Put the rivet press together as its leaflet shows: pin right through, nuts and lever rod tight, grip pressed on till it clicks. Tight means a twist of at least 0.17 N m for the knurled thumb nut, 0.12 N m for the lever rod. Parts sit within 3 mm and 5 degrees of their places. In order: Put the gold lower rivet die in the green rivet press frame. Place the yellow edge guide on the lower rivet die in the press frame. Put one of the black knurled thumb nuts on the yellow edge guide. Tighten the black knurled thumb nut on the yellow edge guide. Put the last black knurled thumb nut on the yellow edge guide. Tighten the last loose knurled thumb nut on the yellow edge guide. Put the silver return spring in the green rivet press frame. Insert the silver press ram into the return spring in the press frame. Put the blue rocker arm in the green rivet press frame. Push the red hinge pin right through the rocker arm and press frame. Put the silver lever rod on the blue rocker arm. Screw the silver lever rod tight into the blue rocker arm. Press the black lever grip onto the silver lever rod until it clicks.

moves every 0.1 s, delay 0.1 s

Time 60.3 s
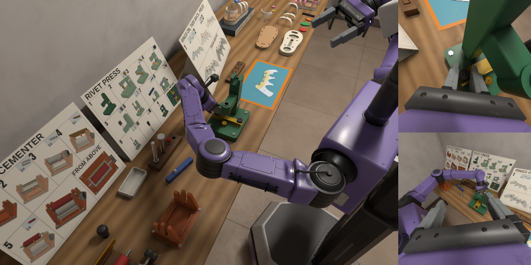C548 R593612449415546476470494595094e695636502 L523708467557577528546499411029e511660370

L495492501500500500472
L486495504500501500500
L478500506
L474505508500502500500
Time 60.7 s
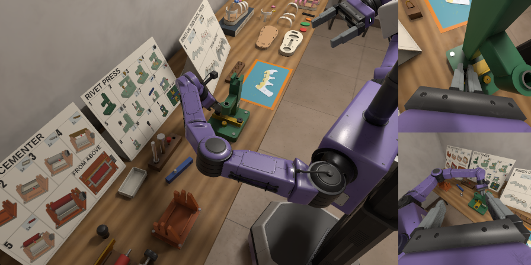C548 R593612449415546476470494595094e695636502 L521705468557577528545499411000e512659372

L478511507
L487516505
L497516500
L505511494
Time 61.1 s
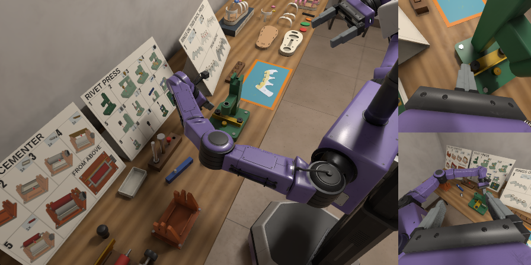C548 R593612449415546476470494595094e695636502 L514709470557577527544499410000e513661377

L512504495
L519500502
L525499509
L534500511
